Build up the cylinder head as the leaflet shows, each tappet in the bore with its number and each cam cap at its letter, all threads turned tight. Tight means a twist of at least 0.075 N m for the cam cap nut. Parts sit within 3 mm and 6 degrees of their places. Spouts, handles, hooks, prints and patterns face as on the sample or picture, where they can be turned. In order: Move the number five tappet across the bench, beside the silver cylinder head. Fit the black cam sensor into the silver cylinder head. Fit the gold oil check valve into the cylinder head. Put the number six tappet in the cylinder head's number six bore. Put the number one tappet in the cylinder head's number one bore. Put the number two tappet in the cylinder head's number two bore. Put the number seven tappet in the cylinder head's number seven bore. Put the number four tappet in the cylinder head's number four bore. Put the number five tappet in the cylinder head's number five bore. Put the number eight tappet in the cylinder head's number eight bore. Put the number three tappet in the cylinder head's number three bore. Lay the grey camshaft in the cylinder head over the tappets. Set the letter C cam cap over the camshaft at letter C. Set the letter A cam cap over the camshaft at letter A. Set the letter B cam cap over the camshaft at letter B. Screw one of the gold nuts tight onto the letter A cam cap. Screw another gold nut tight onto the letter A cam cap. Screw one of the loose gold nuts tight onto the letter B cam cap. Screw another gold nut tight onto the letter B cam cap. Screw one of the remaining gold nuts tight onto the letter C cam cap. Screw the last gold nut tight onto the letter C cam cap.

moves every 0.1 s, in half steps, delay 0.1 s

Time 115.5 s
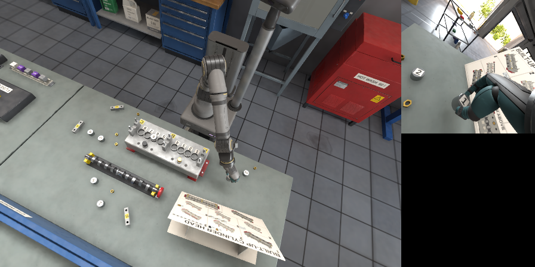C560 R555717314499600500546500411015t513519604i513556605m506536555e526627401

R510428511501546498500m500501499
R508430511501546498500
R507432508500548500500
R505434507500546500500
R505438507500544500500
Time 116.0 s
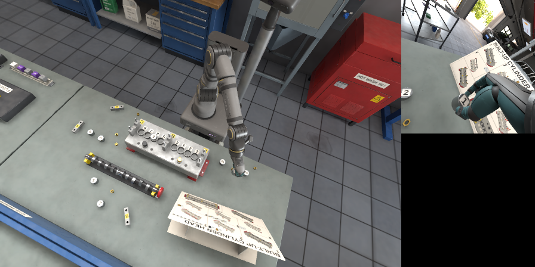C560 R558702316500600501514501401015t513519604i513556605m505537554e529626411

R504446506500536500500
R505460504500528500500
R501476503500518500500
hold
hold
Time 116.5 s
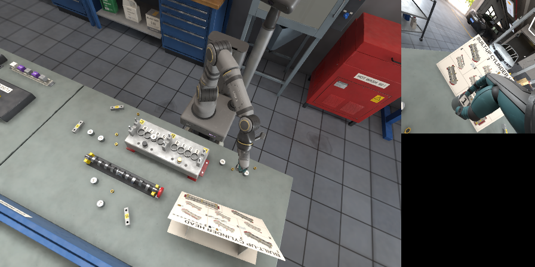C560 R559693317500600500492500400015t513519604i513556605m505537554e529625413

hold
B500499500
B500493500
B500480500
B500465501
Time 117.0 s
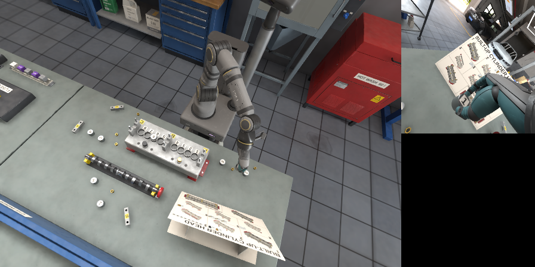C560 R557693318500600501491501400015t513519604i513556605m505537554e526625415

B501452501
B501443502
B501438502
B501436502
B501438501
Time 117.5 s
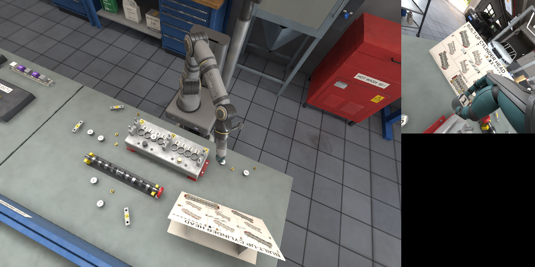C560 R531693331500600500491500400015t513519604i513556605m505537554e500625427

B501444501
B501454501
B500466501
B500480501
hold
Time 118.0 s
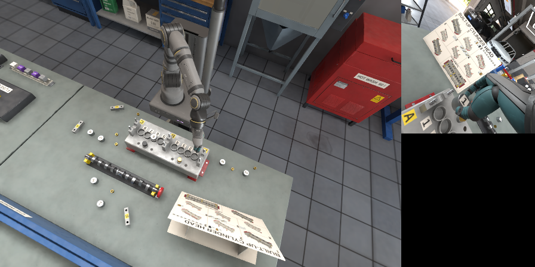C560 R511692340500600500492500400015t513519604i513556605m505537554e481625435

hold
hold
hold
hold
R497522501500504500500
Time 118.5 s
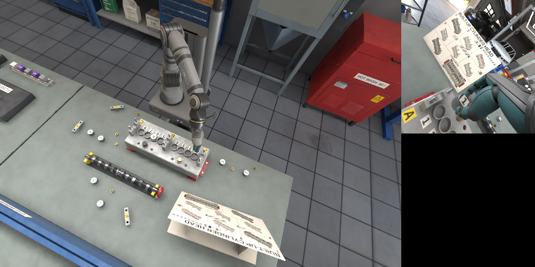C560 R512693340500600500492500400015t513519604i513556605m505537554e480625435

R499548502500508500500
R499578502500512500500
R499592502500514500500
R499588502500512500500
R499572502500510500500
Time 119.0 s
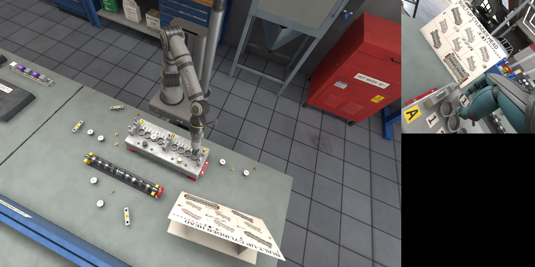C560 R512708340500600500484500401015t513519604i513556605m505537554e482626429

R499542502
hold
hold
hold
R498500499
R496502498498502499500
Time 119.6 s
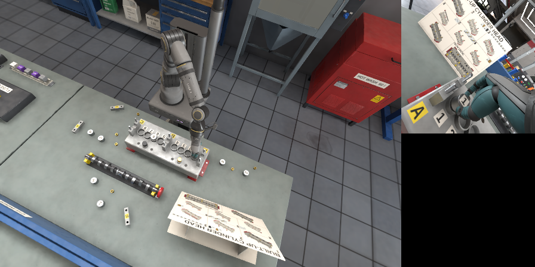C560 R512713340500600500481500402015t513519604i513556605m505537554e482627426

R495506496498504499500
R495510497
R496512498
R496512498
R498512499
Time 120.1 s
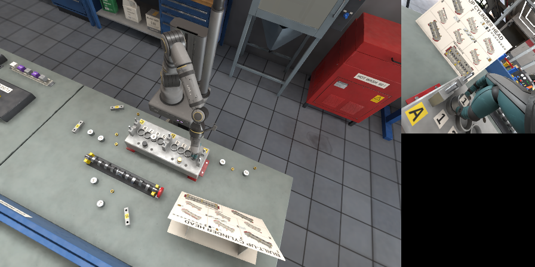C560 R511715339500600500479500402015t513519604i513556605m505537554e483627425

R498512499
R497512501
R497512501
R497512501
Rt501511497i501491497m500501499
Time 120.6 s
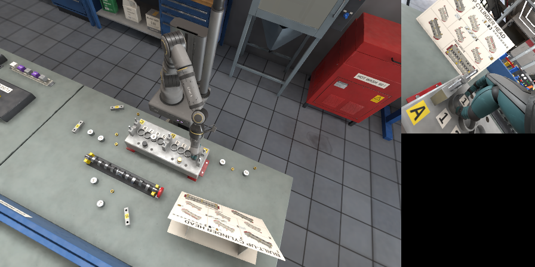C560 R511718340500600500479500402015t513519604i513556605m505537554e483628423

hold
hold
hold
hold
R498498499501502498500t501505499i501495499
Rt500499500i500499500
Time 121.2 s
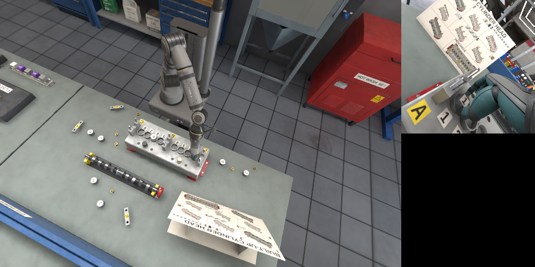C560 R511719340500600500479500402016t513520604i513557605m505538553e483628423

Ri500501500
R498496499t500499500i500502500
R497476501t500498500i500502500
R498450499500498500500t500497500i500503500
R505418498500494500500t500495500i500506500m500499504
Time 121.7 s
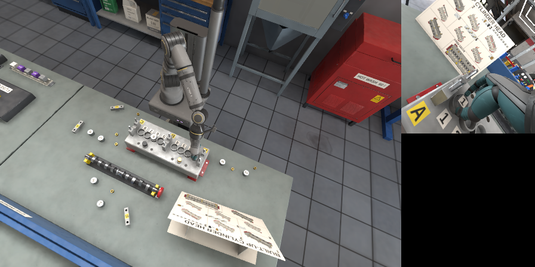C560 R511715339500600500479500402020t513517604i513560605m505538553e483627425

R515398496500488500500m500498506
R535396492500476500500t500498500m500498506
R554408490502466501500m500500505
R567440486502458501500i500501500m500500504
R574470485500456500500
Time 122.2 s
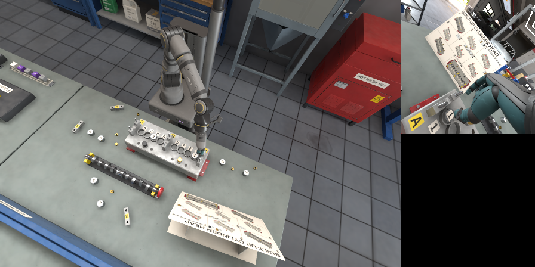C560 R520696338500600500497500400025t513513604i513565605m505536560e482626430

R578504485500456500500
R584524483498456499500
R589544481500454500500
R595558479498454499500
R601568480501458498500
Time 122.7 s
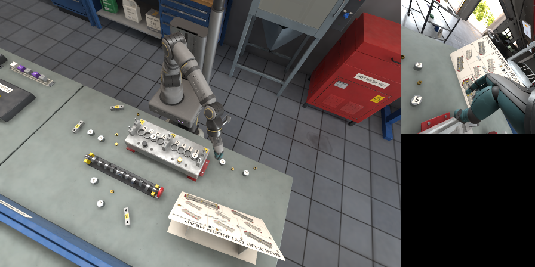C560 R539701334499600500530500405025t513513604i513566605m505536562e485629419

R603570479499462497500m500500501
R605570480501468498500
R606570478499474497500
R605572480498480499500
R603572479498484499500
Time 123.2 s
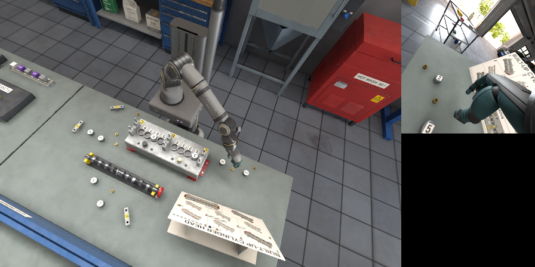C560 R560715330500600501551501414025t513513604i513566605m505536563e492638405

R601574480498488499500
R592572480498492499500
R574564485
R554548490498498499500
R529528494
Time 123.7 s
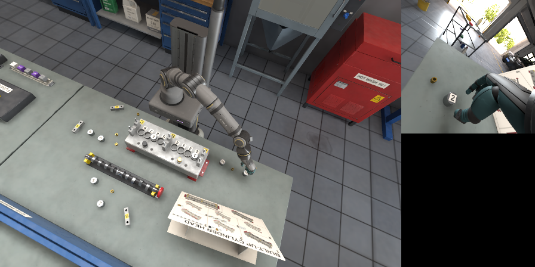C560 R580730326499600500557501418025t513513604i513566605m505536563e506654394

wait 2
R498498499
hold
R498500499
R498514499
R498530499
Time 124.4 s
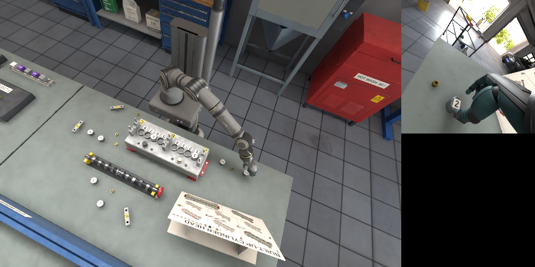C560 R583733325500600500557500418025t513513604i513566605m505536563e509659393

R498540499
R497540501
R497526501
R497512501
hold
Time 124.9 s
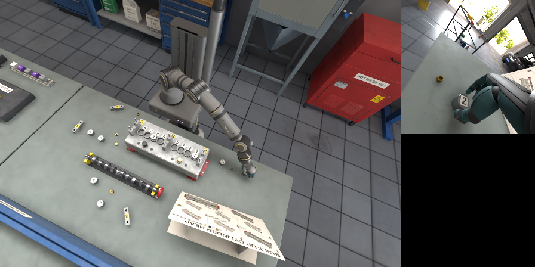C560 R583740325500600500557500418025t513513604i513566605m505536563e511662393

hold
hold
Rt500505500i500495500
hold
hold
Rt500504500i500496500
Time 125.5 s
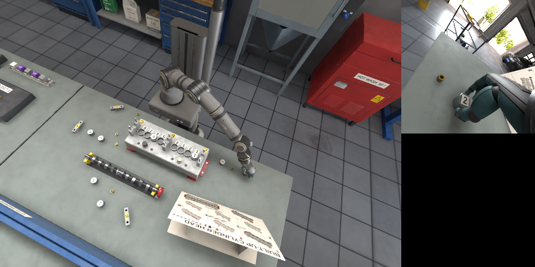C560 R583741325500600500557500418019t513518604i513561605m505536563e511662393

Ri500496500
Rt500503500i500496500
Rt500499500i500499500
Rt500504499i501496499m500500499
Rt500508498i501492498m500500497
R497496501t500511498i501490498
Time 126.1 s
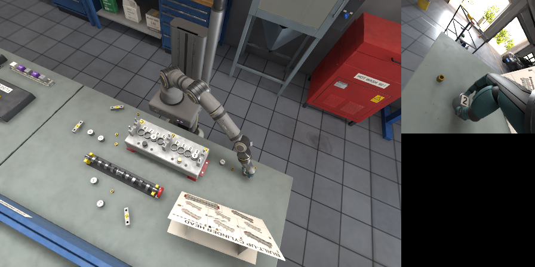C560 R583741325500600500557500418017t513518604i513559605m505536563e511662393

R493476501501502498500t501510498i501491498m500500497
R483450503501506498500t501510498i501490498m500500497
R460426510500518500500t501510498
R435414515500532500500m500500497
R417410520502542501500
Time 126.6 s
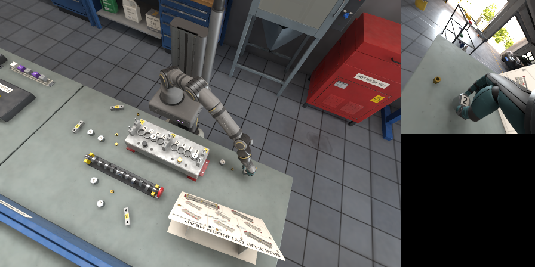C560 R580734326500600500554500416015t513520604i513558605m506536558e509657394

R407412522502546501500
R405418521502548501500m500500497
R405424523500548500500
R405426521500548500500
R405426523499548502500
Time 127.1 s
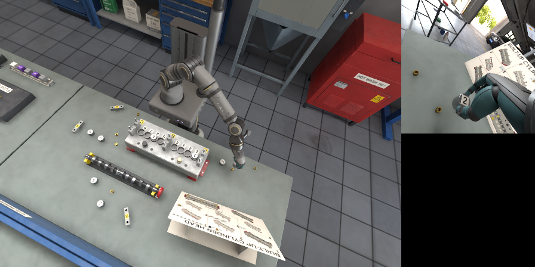C560 R560715331501600500521500402015t513520604i513558605m506536554e500637410

R405426521501548503500m500501499
R405426523502548501500
R405428521502548501500
R403430522500548500500
R405436521501548503500
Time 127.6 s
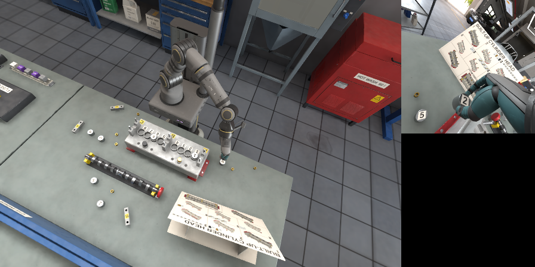C560 R540699335501600500485500401015t513520604i513558605m506537553e492630422

R403446522502548501500
R405466521502548501500
R404490520500548500500
R408526520499546502500
R411560519499544502500
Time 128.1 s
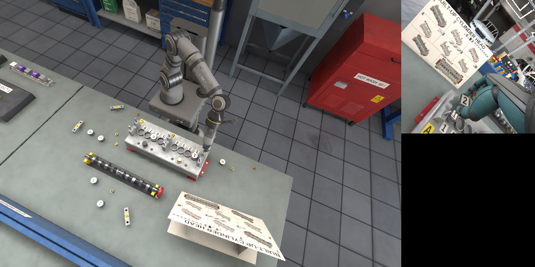C560 R520691340501600500452500412015t513520604i513558605m506537553e486627428

R421588517502538501500
R432598516502534501500
R447590512502526501500
R463570509500518500500
R478540505
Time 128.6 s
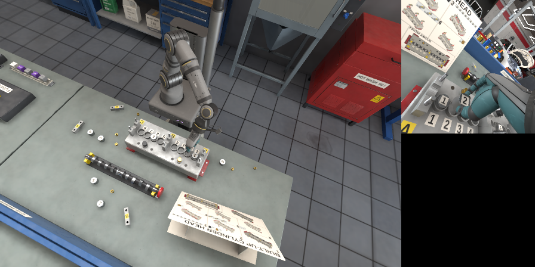C560 R505710344500600500431500428015t513520604i513558605m506537553e487628425

R489516504500504500500
hold
hold
hold
R498500499
R496504498500496500500
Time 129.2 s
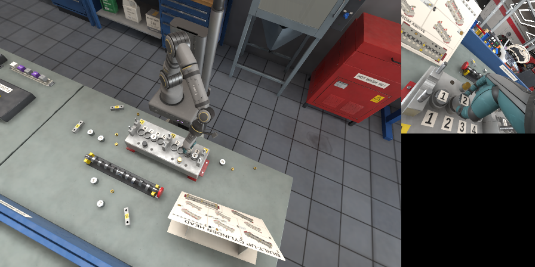C560 R503713344500600500429500430015t513520604i513558605m506537553e487628425

R497508496500492500500
R496510498
R496512498
R497512501
R498512499
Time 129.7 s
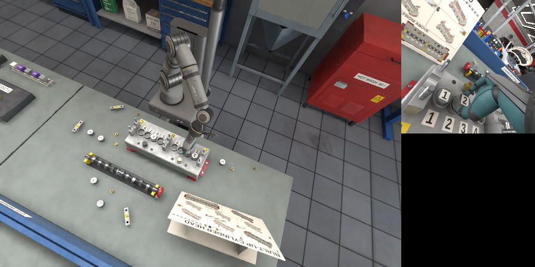C560 R503716344500600500431500427015t513520604i513558605m506537553e488628424

R497512501
R498512499
R497512501
R498510499
R498508499
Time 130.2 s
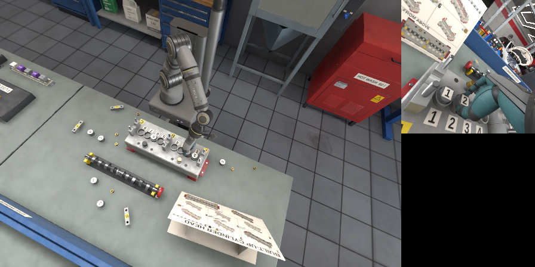C560 R503718344499600500431500427015t513520604i513558605m506537553e488628423

hold
hold
R497498501
hold
Rt501508498i501492498
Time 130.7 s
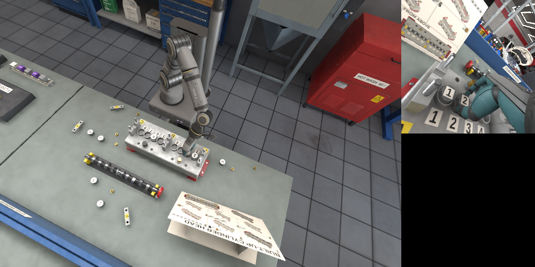C560 R503719344500600500431500427015t513520604i513558605m506537553e489629423

Rt500503500i500497500
Rt500499500i500501500
Rt500499500i500501500
R496496498t500498500i500502500
R493478497t500498500i500502500
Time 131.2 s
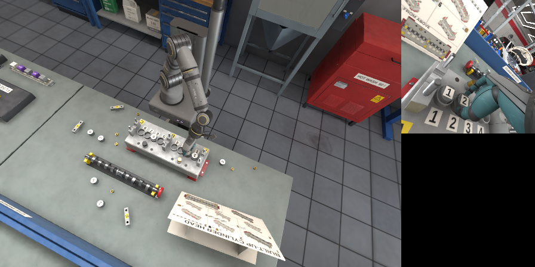C560 R503719344500600500431500427018t513518604i513559605m506537553e489629423

R484456492t500495500i500506500m500500501
R459438478t500495500m500499505
R433436463498500499500t500497500m500500506
R407454449497500501500t500498500m500500505
R392476439m500500505
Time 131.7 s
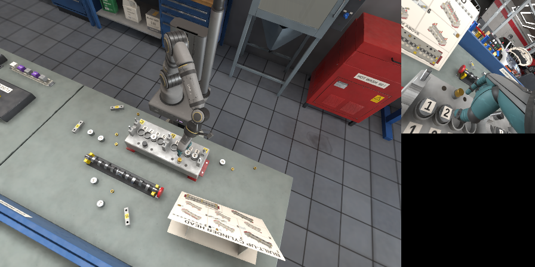C560 R496709339500600500431500427025t513514604i513565605m506537558e485627425

R385496435498502504500
R383510435m500500503
R385518435496502503500
R385522435
R387524435496500503500
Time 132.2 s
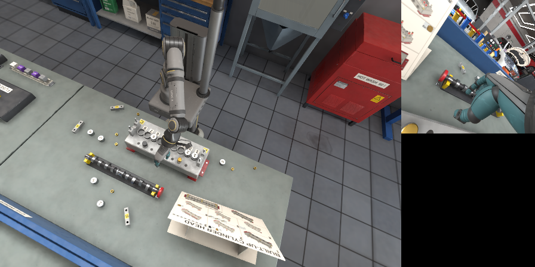C560 R471709326498600499430498428026t513513604i513566605m506537562e483629419

R385524435496500503500
R386526436496500503500
R386526436
R386526436496502503500
R386526436
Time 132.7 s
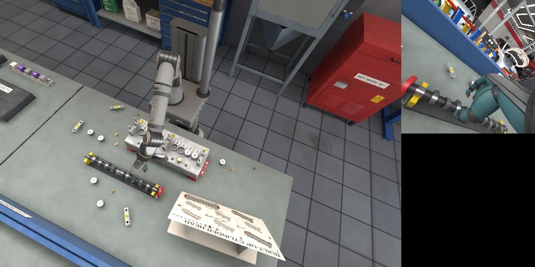C560 R444715310496600497430496428026t513513604i513566605m506537562e477638402

R386530436
R388534437495500502500
R390540438
R392544439
R398550440497500501500
